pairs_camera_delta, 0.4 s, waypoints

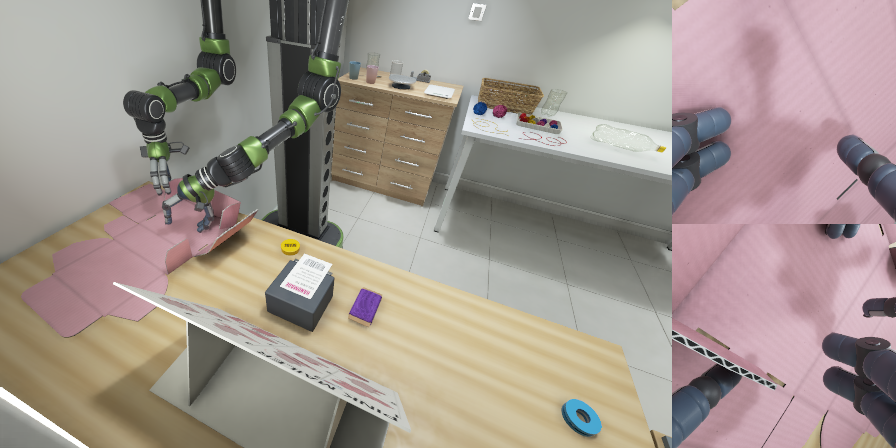R -512 -103 919, 13 99 10, 31 5 -95, 49, tips 0 -35 146, 12 31 146, -12 31 146. L -428 -4 868, -48 76 45, -81 -19 -55, 65, tips 0 42 146, 12 -40 147, -12 -41 146. Base. Camera 619, 7 -76 -64

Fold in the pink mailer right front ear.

R: position x=+36 y=+13 z=-3 rotation rx=+7.6 ry=-10.0 rz=-4.4 grip=+1 thumb thumb_x=+0 thumb_y=-1 thumb_z=+2 index index_x=+0 index_y=-2 index_z=+0 middle middle_x=+0 middle_y=-2 middle_z=+0 | L: position x=+1 y=+9 z=+11 rotation rx=-0.6 ry=-0.2 rz=+1.2 grip=+20 index index_x=+0 index_y=-19 index_z=+0 middle middle_x=+0 middle_y=-18 middle_z=+1 | base forward=+0 left=+0 turn_left=+0.0
